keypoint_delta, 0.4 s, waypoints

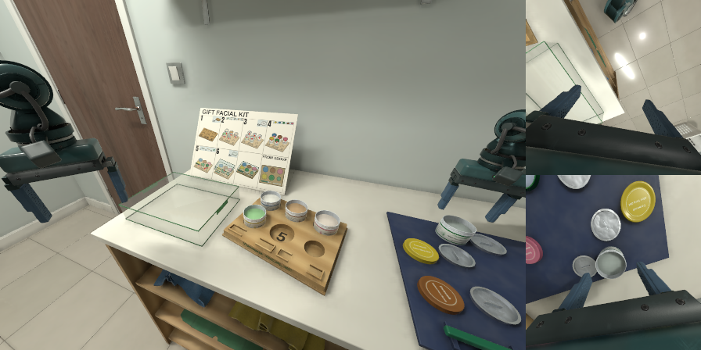R 506 300 353, 0 100 1, -86 -1 50, 80. L -346 226 283, 0 100 0, -87 0 -49, 110. Base. Camera 401, 0 49 87, 100 0 0

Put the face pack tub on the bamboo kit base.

R506553499501500501500501501 B500500500
